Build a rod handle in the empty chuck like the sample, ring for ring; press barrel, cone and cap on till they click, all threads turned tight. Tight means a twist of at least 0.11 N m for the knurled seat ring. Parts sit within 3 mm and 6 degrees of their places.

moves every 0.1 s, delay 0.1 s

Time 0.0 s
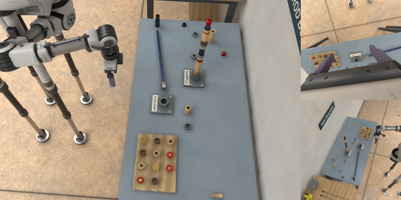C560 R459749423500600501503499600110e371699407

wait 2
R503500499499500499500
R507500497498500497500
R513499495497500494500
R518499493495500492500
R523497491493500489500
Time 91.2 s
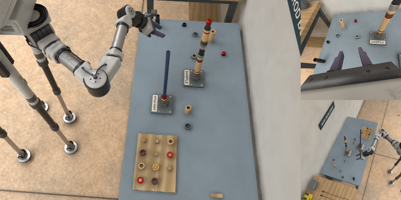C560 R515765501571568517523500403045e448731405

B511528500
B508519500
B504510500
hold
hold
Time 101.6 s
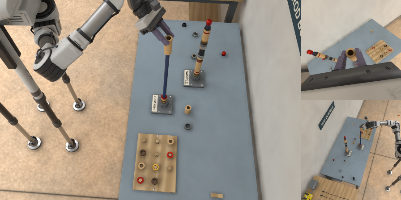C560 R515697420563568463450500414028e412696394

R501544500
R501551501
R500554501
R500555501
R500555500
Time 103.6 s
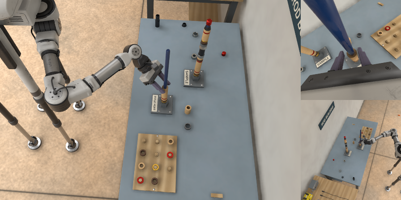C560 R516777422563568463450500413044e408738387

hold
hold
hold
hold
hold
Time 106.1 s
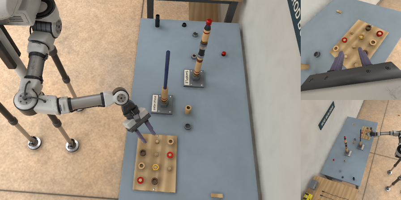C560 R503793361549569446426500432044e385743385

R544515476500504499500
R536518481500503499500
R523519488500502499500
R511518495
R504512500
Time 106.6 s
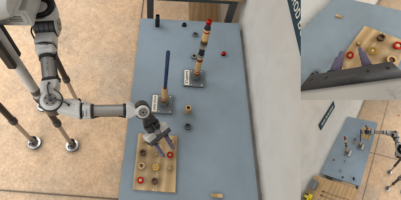C560 R518802352547568444423500436044e402748388

hold
hold
hold
hold
R503505501
R505511502e507502502
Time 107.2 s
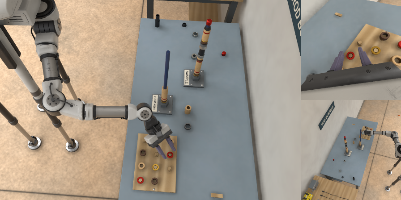C560 R518804352547568444423500436044e402749388

R505515502
R502513501
R500509501
hold
hold
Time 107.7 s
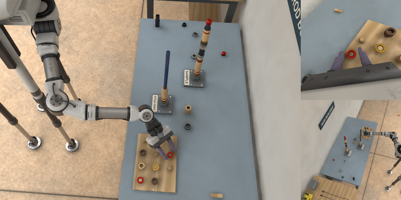C560 R520809353547568444423500436044e404751389

R500500500500500501482
hold
hold
hold
hold
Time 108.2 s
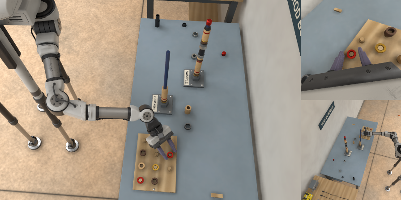C560 R520809353547569444423500436028e404751389

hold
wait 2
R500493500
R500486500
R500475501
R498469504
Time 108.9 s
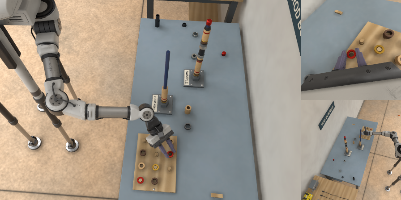C560 R520803353547568444423500436028e404749388

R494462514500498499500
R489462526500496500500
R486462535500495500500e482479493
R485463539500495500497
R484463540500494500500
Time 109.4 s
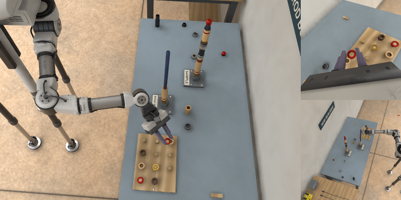C560 R514784368551568447428500431026e396739385

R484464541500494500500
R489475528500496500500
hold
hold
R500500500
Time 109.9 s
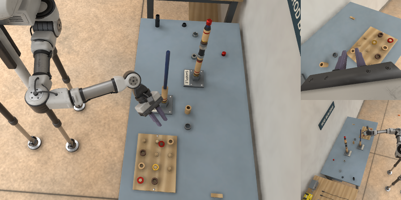C560 R511775377553568450431500427025e392735384

hold
hold
R501504498500498500500
R501509496500495500500
R501516492500490500500
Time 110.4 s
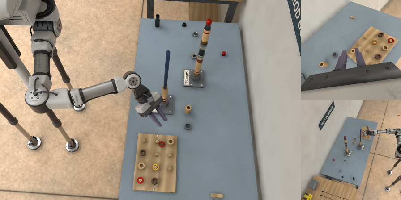C560 R511777376555568451433500425025e391735384

R501522490500486500519
R501527488500483500500
R502529488500482500500
R502529487500482500500
R502529488500483500500e493500500
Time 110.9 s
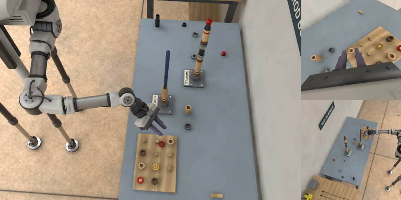C560 R512791370567568471459500409044e384740384

R501529489500485500500
R501529492499489500500
R501525496500493500500
R501520499
R500510500
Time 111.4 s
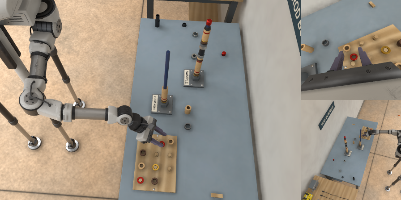C560 R512803368570568481473501404044e383742385

hold
hold
hold
R500500499
hold
hold
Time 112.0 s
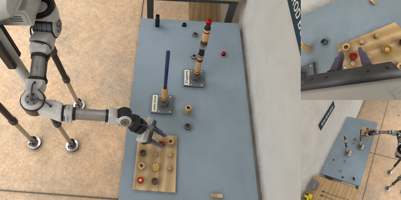C560 R512804367570568480473500404044e383743385

hold
R500501500501499502500
R500502500502499504500
R501504499504498506500
R501505500505498507500
R501504499505497507500e513486499
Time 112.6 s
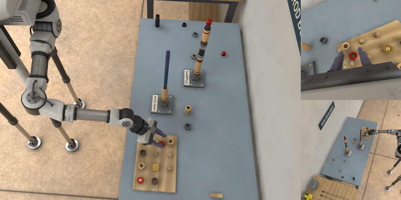C560 R512805367565575486475504403044e387738384

R501504499505497507500e515487499
R501504499505497508500e516491500
R501505499505497508500
R501504499505497508500
R500506499505497508500
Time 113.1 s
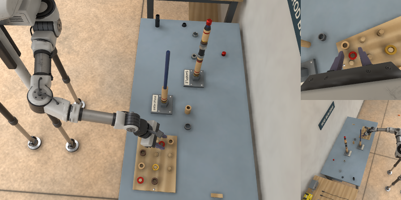C560 R512807367556583496479509403044e394735384

R501504500504497506500
R500503500503498505500
R500502500502499503500
hold
hold
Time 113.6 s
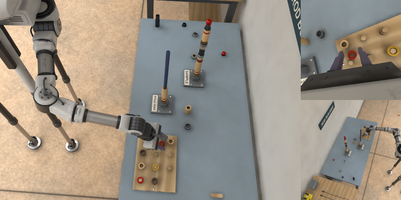C560 R513809366549587502482512402044e398736385

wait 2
R500502500
R500504500
R500505500
R500505500
hold
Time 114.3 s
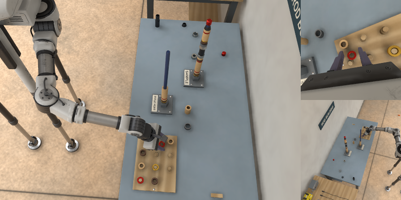C560 R513810367550587502482512402044e398737385

hold
hold
R499500500500500500482
hold
hold
hold
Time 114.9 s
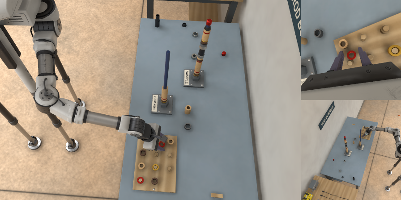C560 R512811367550587502482512402044e398737385

hold
hold
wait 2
R500493500
R500485500
R500472501
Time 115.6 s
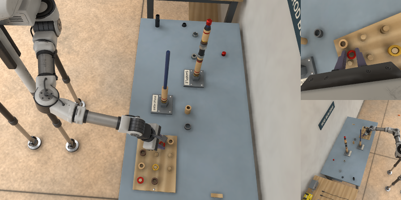C560 R512808367550587501482512402028e398735385

R500463504500499500500
R498453511499497498500
R495449519498494497500
R494446524498493496500
R494447526498492496500
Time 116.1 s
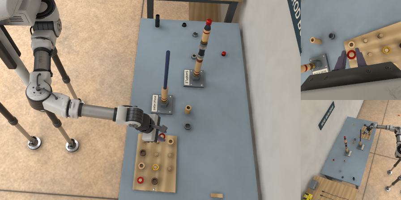C560 R511788372552585502487511401028e392723384

R494448526498492495500
R494448527498491495500
R494447527498492495500
R494447527498492495500
R494448528499491495500
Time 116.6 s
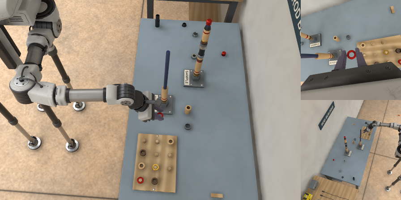C560 R508759386559580507503507400028e384712385

R494449528499491495500
R495449530499491495500
R495449530499491495500
R495450531499491495500
R495450532499491494500
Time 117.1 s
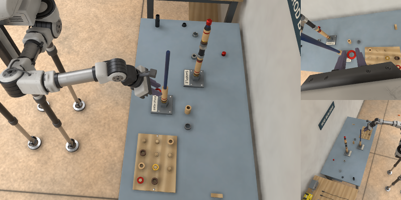C560 R506735399564576514517504401028e380705387

R495450532499491494500
R496451531500491494500
R499456529500492495500
R504462526500493496500
R509473519500495497500
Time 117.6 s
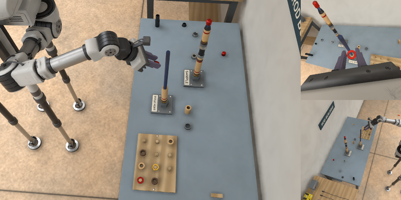C560 R505710415568569523532500405028e381699388

R512483511
R509493505
hold
R501500500
hold
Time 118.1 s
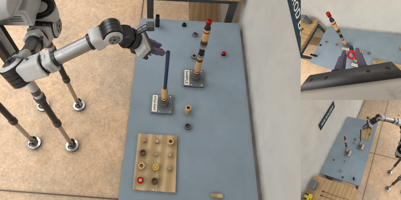C560 R508705418569568525534500406028e385697389

hold
hold
R503500501
R508500503
R513500505
R516500506
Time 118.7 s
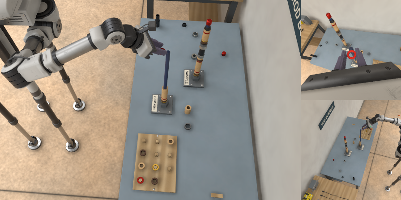C560 R511705419569568525534500406028e388696389

R515499505
R511500504
R506503502
R502506500
R500508500
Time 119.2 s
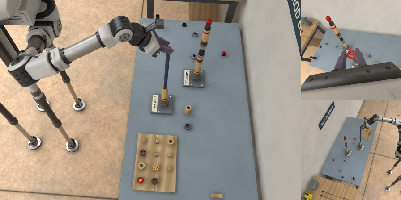C560 R516707421569568525534500406028e392696390

R499510500
R500515500
R500523500
R501536500
R500547500
